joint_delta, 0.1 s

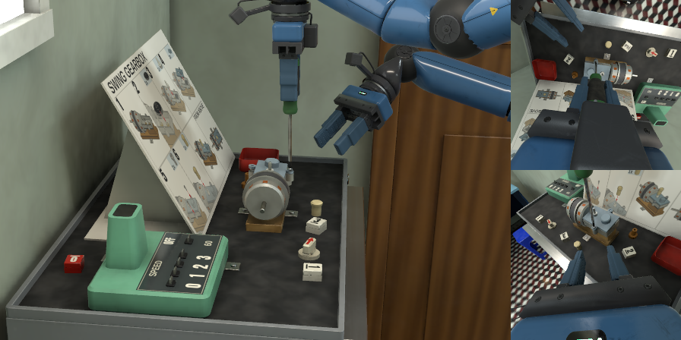R joints 12 2 101 51 -76 116, 556 -148 99, 53 65 -55, 78 -63 0, 42. L joints -28 54 55 0 -112 -150, 625 -73 211, -4 2 -100, -4 100 3, 30. Torso joints 845. Base. Camera 428 1333 596, 17 -92 -35, -98 -18 2

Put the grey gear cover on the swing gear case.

R500501499500500501500 L500498494500502770470 B500500500
